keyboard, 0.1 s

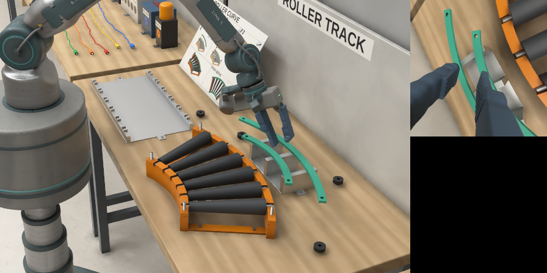R 218 850 1366, 41 88 -25, -79 48 38, 32. Base. Camera 1838, 1 52 85, 100 -3 0

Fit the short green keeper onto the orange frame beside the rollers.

> d1 s3 k7 q5 j5
